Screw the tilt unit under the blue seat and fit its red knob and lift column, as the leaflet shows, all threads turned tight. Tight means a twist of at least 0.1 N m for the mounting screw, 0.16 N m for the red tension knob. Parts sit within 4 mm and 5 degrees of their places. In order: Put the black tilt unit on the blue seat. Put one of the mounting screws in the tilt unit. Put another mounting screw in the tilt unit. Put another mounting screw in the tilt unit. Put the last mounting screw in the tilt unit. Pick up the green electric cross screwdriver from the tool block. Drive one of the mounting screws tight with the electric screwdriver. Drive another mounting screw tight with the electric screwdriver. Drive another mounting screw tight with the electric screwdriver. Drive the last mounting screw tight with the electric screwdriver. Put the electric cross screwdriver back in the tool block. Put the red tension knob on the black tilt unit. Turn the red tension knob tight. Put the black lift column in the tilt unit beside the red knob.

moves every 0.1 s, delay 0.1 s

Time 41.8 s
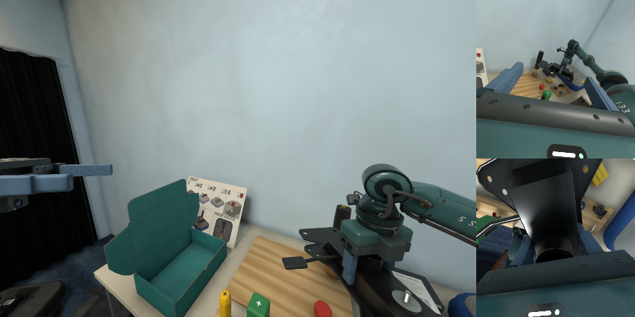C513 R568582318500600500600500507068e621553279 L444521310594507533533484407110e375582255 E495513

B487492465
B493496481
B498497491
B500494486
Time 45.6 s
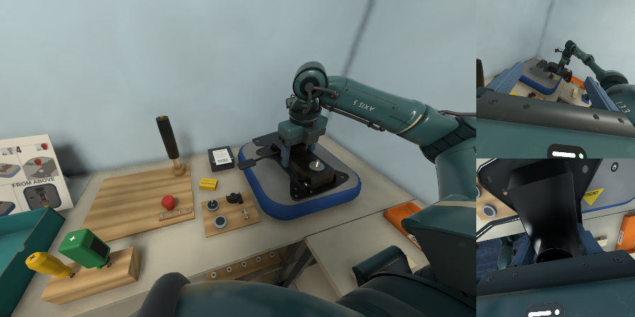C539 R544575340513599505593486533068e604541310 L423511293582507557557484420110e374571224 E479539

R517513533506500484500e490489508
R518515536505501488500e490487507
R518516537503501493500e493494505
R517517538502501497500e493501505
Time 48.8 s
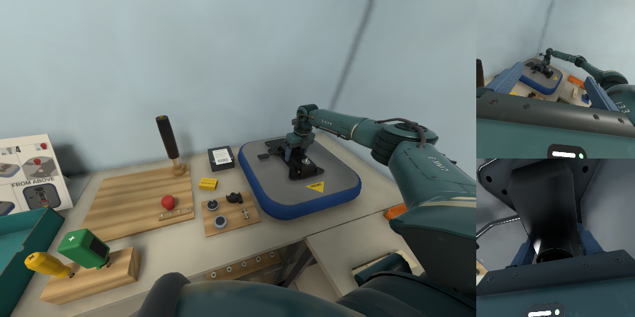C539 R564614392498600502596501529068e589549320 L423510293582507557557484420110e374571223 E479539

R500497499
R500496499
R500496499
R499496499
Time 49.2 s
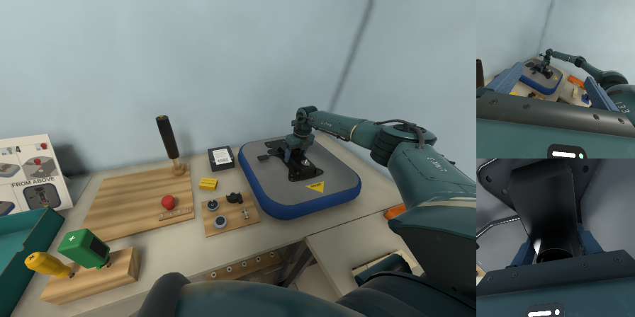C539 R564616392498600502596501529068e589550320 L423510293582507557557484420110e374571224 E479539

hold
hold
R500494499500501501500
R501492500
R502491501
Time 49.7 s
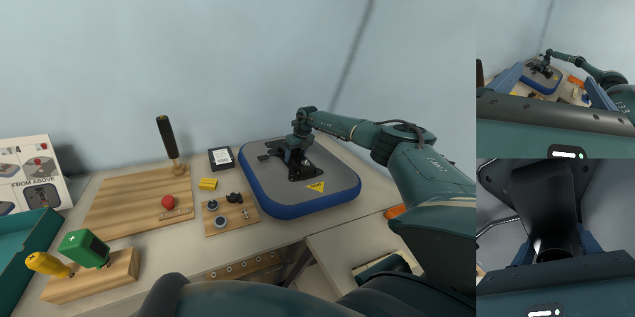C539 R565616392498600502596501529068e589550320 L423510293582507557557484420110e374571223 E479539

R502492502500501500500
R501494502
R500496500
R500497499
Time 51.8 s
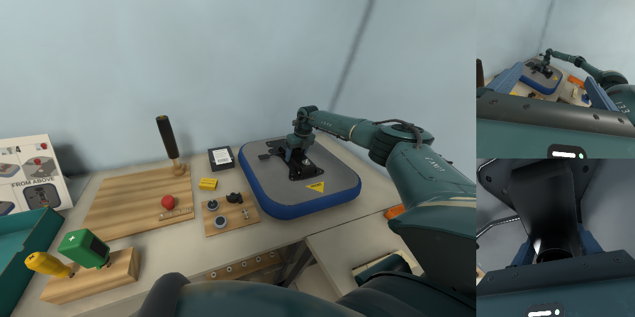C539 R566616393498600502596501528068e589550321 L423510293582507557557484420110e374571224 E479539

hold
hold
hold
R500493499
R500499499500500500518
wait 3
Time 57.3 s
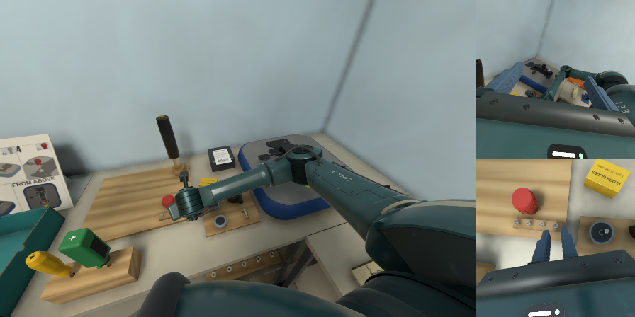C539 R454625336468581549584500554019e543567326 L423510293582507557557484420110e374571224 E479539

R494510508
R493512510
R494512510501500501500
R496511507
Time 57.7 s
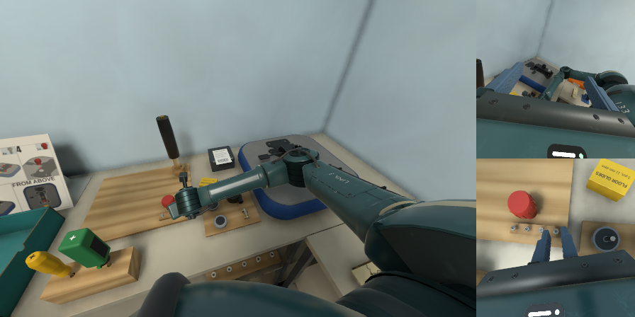C539 R451629339468581549584500554019e541569325 L423510293582507557557484420110e374571224 E479539

R498509503
R499506501
R499503501
R500501500
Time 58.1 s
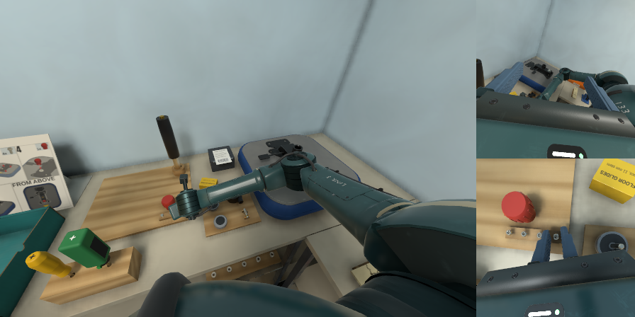C539 R450633341468580550584500554019e540571324 L423510293582507557557484420110e374571224 E479539

hold
R500500500500500500481
R500500500
hold
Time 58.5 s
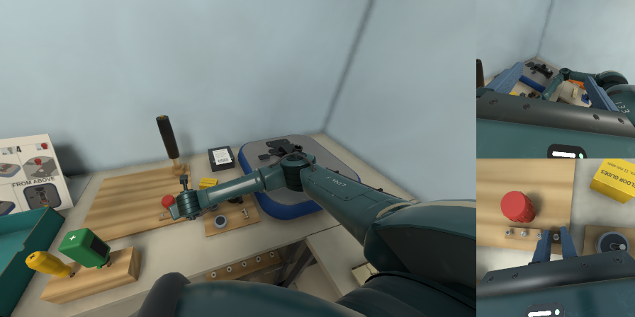C539 R450633341467580550584500554013e540571324 L423510293582507557557484420110e374571224 E479539

hold
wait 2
R500496500
R500491500
R500484500
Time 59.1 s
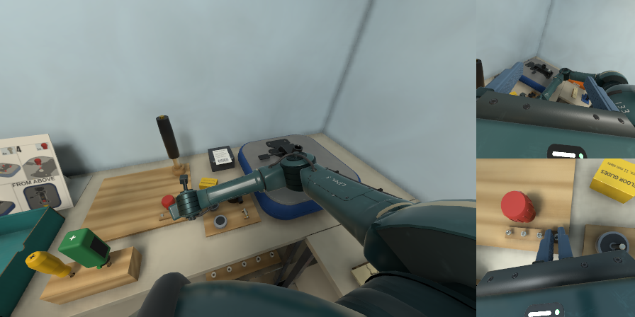C539 R450633341467580550584500554010e540571324 L423510293582507557557484420110e374571224 E479539

R503478503e503485506
R517473517500502500500
R533471532500504500500
R542472537499504500500
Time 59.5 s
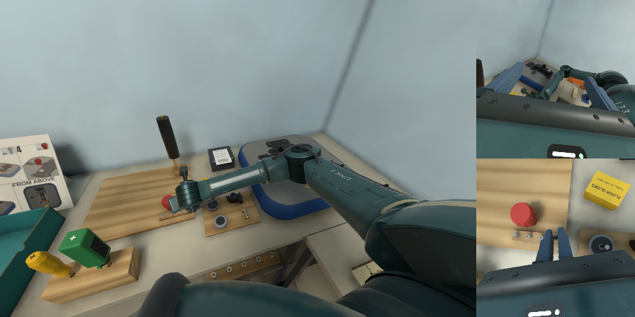C539 R453624344468580550585500553010e544565327 L423510293582507557557484420110e374571224 E479539

R544474535499504499500
R545476534500505499500
R548476533500505500500e542481498
R551478531500504500500e543480495
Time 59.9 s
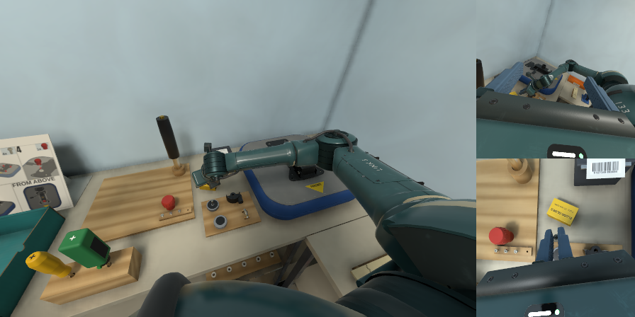C539 R472612360472581552588500548010e563557328 L423510293582507557557484420110e374571224 E479539

R552480530500504500500
R552483529500505500500
R552484529500505500500
R553486529500505499500
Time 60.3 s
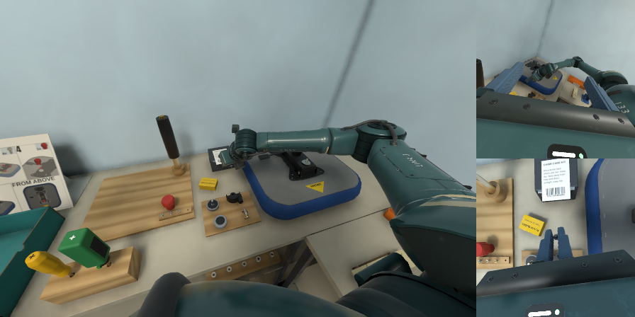C539 R495603373475581554591501542010e581550324 L423510293582507557557484420110e374571224 E479539

R553486529500505499500e530489485
R553487530500504500500e527488485
R552489530500504500500
R552490530500505500500
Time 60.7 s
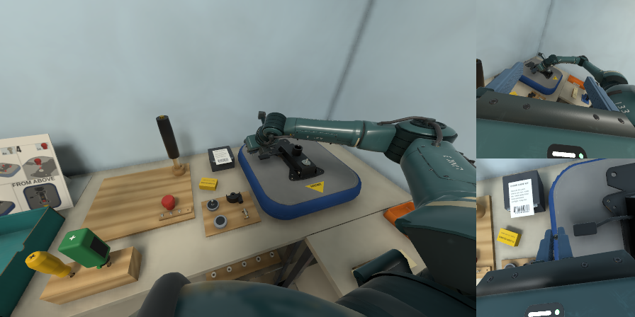C539 R518596385479581555593500536010e595546318 L423510293582507557557484420110e374571224 E479539

R552491531500505500500
R553492531501505500500
R554495529500505499500
R555497529500505499500
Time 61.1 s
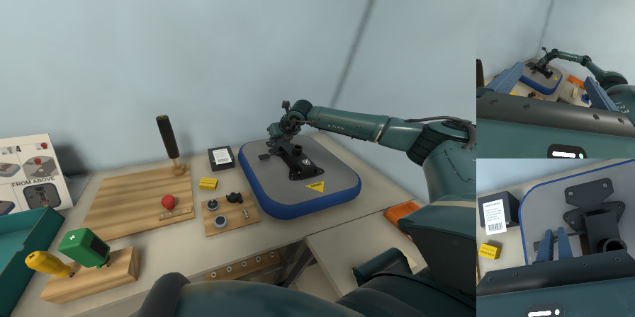C539 R541592399482581557596501529010e602544312 L423510293582507557557484420110e374570224 E479539

R554501528500505500500
R551509526500505500500e500500500
R547517524501505500500
R536528520501506499500
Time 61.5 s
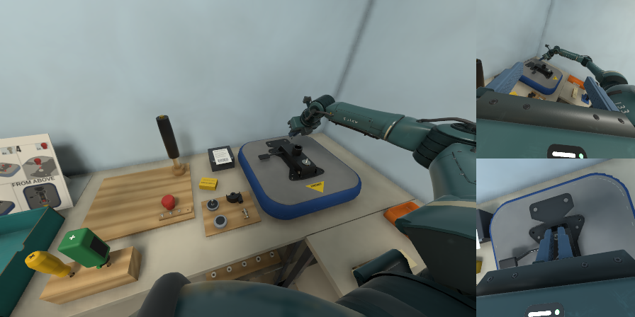C539 R565593411487581557598501522010e604545311 L423510293582507557558484420110e374571224 E479539

R524538515500505499500
R512534509500503500500
R504524504500502500500
R500511501
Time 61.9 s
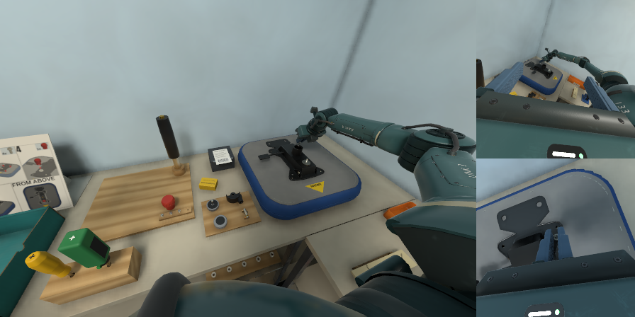C539 R577607418491581558599501515010e600550314 L423510293582507557558484420110e374571224 E479539

hold
hold
R500500500
R500500501
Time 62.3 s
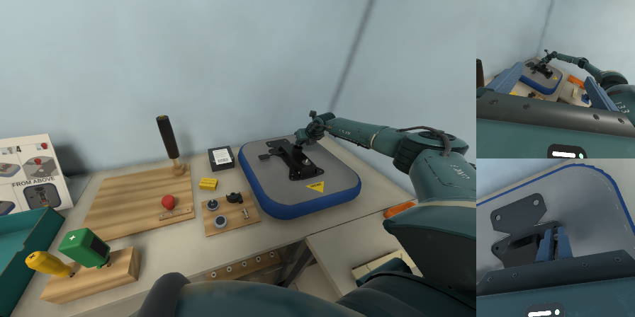C539 R577610418492581558599500514010e599551314 L423510293582507557557484420110e374571224 E479539

R499501503
R499501504
R498501504
R498501504
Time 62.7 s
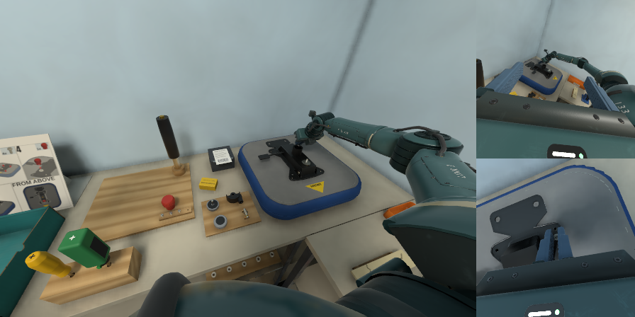C539 R576610420492581558599500514010e598551315 L423510293582507557557484420110e374571224 E479539

R499501505
R499501505
R498501505
R498501505
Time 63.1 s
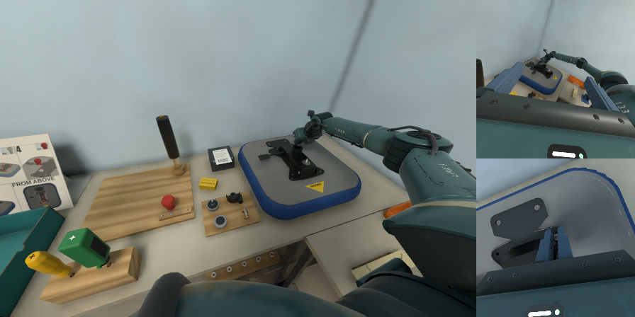C539 R576611422491581558599500514010e595552317 L423510293582507557557484420110e374571224 E479539

R499502505
R499502504
R499501503
R500501502
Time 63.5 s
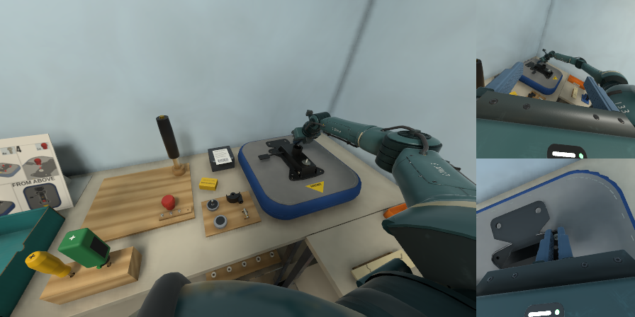C539 R575611424492581558599500514010e592553319 L423510293582507557557484420110e374571224 E479539

R500503501
R500504500
R500504500
R500505500
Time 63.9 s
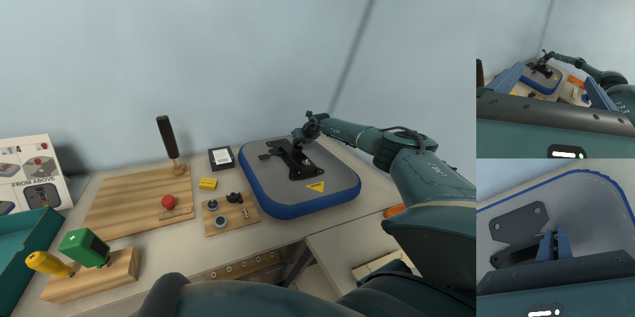C539 R575613424492581558599500514010e591553319 L423510293582507557557484420110e374571224 E479539

R500505500
R500505500
R500505500
R500504500
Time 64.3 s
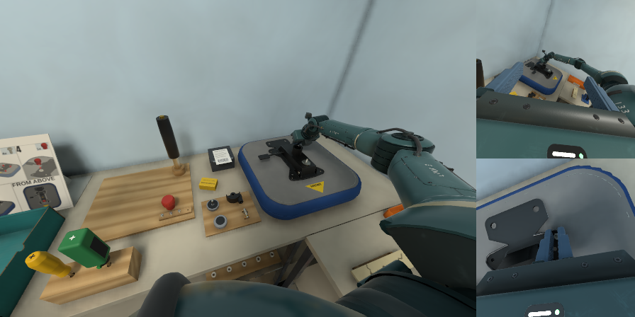C539 R575615424492581558599500514010e591554319 L423510293582507557557484420110e374571224 E479539

R500505500
R500501501500500500500
hold
hold
hold
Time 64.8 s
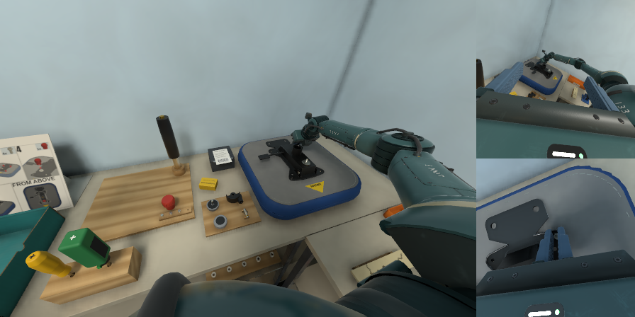C539 R575615424492581559599500514010e591554319 L423510293582507557557484420110e374571224 E479539

hold
hold
R500501500500500500510
hold
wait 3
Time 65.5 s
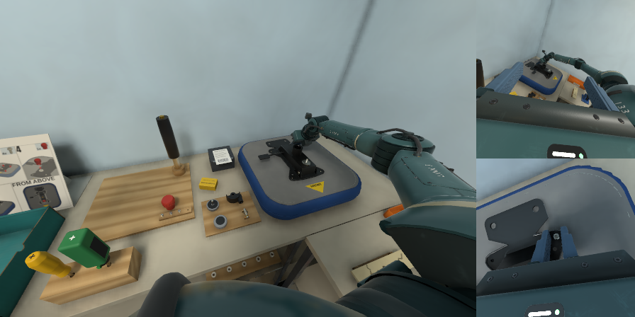C539 R575615424492581559599500514020e591555319 L423510293582507557557484420110e374571224 E479539

hold
R500495499
R499488496
R494477492500499500500
R485468488499498500500
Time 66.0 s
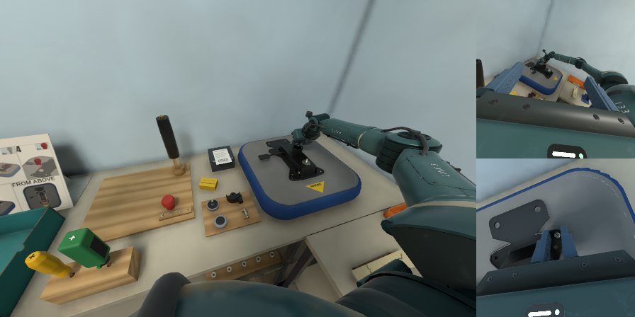C539 R575611423491581559599500514020e593553318 L423510293582507557557484420110e374571224 E479539

R474466482499496500500
R464468478499495500500
R458476475498494500500
R454485472498494500500
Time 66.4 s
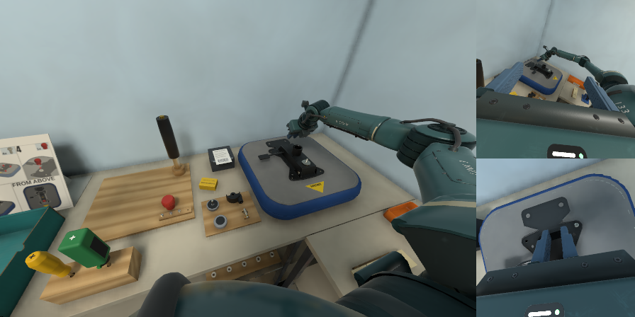C539 R562597414488581557598500520020e599547315 L423510293582507557557484420110e374571224 E479539

R451494470498494500500
R451500469499494500500
R450504468499494500500e495498504
R450507467499495500500e492498506
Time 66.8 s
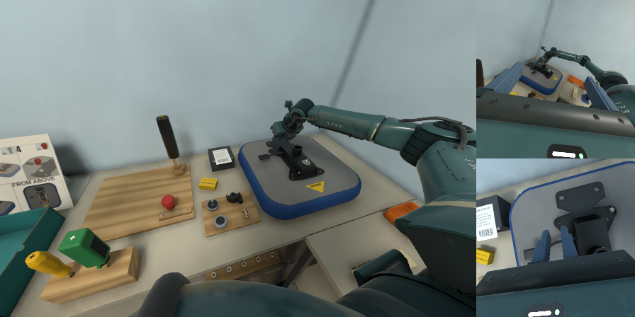C539 R541595401483582554596500529020e600545314 L423510293582507557557484420110e374571224 E479539

R449509467499495500500
R450510467498494500500
R450511468498494500500
R451510469499495500500
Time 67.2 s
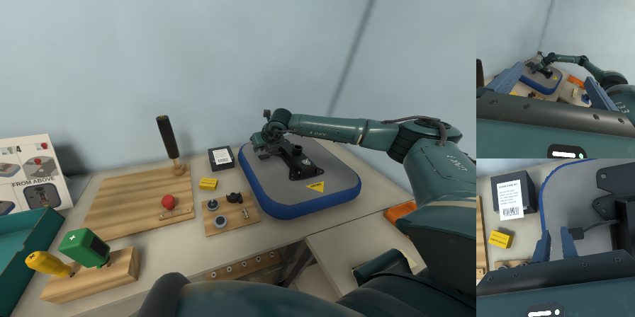C539 R519599386480583551593500537020e595546318 L423510293582507557557484420110e374571224 E479539

R451510469499495499500e473504514
R451510469499495499500e470504514
R451512470499495500500e468506513
R450513469499494500500e464508512
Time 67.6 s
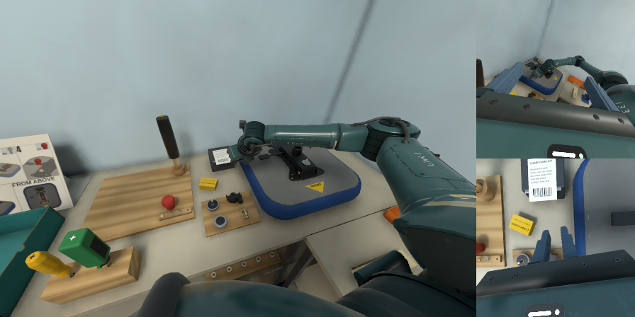C539 R497603373477584549590500544020e583548324 L423510293582507557558484420110e374571224 E479539

R450514468499494500500e462511510
R450516468499494500500e459512508
R451519468499495499500e456511506
R452521467499495499500
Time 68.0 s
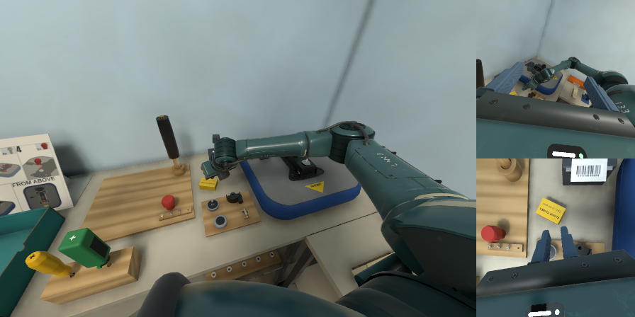C539 R475610359473585545586500551020e567553328 L423510293582507557558484420110e374571224 E479539

R454522466499495500500
R457524465499495500500
R460524466499495500500
R464522468499495500500
